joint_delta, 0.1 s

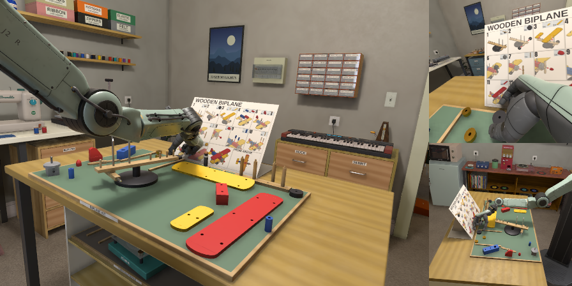R joints 57 42 46 41 -48 3, 636 -567 51, 60 32 -73, 47 -88 0, 32, tips 19 21 149, 19 91 150, 8 52 90, -13 48 80. Torso joints 665. Base. Camera -401 -254 332, 89 -41 -22, -41 -91 5

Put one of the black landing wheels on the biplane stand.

R500503485507509490501t500499500i500500500m500500500r500500500 B500500500
